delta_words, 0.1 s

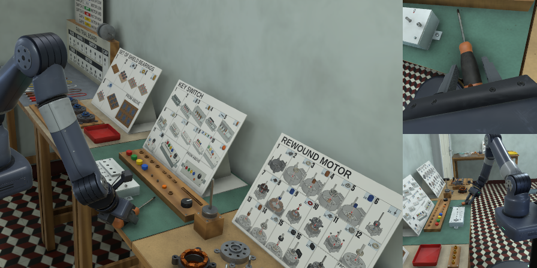R -160 729 1098, 30 74 60, 89 0 -45, 50. Base. Camera 747, 3 38 92, 100 -8 0

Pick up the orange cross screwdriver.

R up 1 tipaway 4 tipright 2 B500500500
